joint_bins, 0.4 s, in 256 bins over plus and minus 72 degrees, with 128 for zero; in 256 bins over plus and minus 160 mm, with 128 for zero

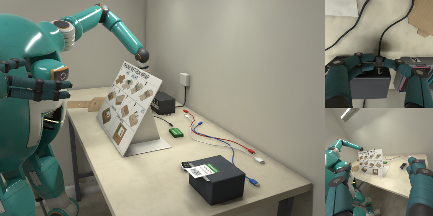R joints 22 42 40 109 -57 94 -112, 364 -309 360, 26 96 -9, 92 -28 -27, 126, tips 0 -75 146, 12 74 147, -12 74 147. L joints 79 111 -108 113 87 -48 -30, 283 550 46, 4 10 -99, -66 75 5, 18, tips 0 18 130, 12 -17 131, -12 -17 131. Torso joints 480. Base. Camera 783 -806 497, -27 91 -32, 96 29 1

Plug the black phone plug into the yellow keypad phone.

128 128 128 128 128 128 128 255 128 128 128 128 128 128 128 128 128 132 137 136 140 129 119 118 35 128 128 128 128 128 128 128 128 128 128 128 128 128
